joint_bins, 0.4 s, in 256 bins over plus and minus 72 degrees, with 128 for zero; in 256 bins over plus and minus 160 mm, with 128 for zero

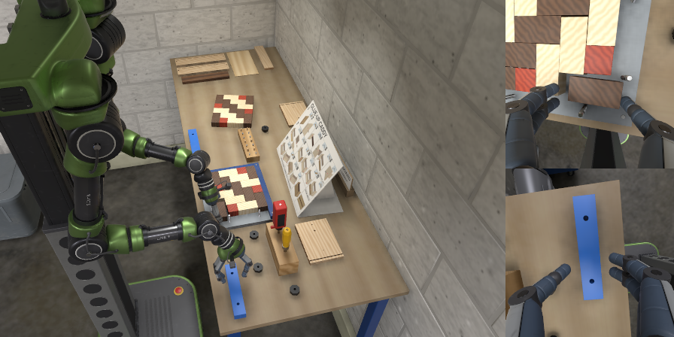R joints -6 -22 105 -22 -45 -167, 375 -253 72, -1 -24 -97, -100 3 0, 56, tips 0 -37 145, 12 36 147, -12 36 147. L joints -27 -16 99 25 -62 103, 375 69 59, 23 17 -96, 0 -98 -18, 88, tips 0 54 146, 12 -52 147, -12 -52 147. Torso joints 841. Base. Camera 258 -1047 1345, 16 70 -69, 97 -22 0

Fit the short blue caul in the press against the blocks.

128 128 128 128 128 128 113 128 128 128 128 128 128 128 128 128 133 128 128 130 126 123 179 128 128 128 128 128 128 128 128 128 128 128 128 128
